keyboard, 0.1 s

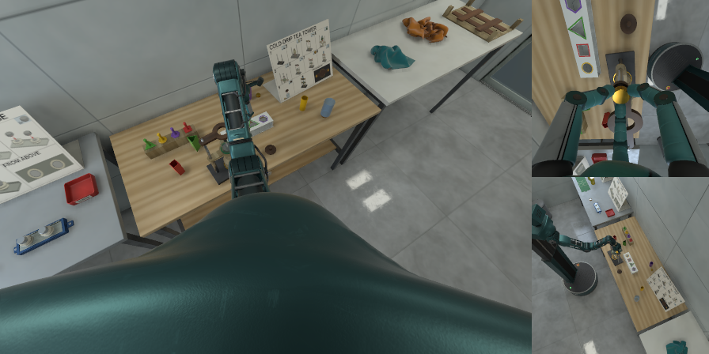R -98 589 539, 1 100 0, -2 0 -100, 24, tips 0 -19 154, 18 11 154, -18 10 154. Base. Camera 883, 0 90 43, 100 0 0

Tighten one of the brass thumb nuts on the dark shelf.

> x15 thumb 0 4 -1 index -4 -2 -3 middle 4 -2 -3
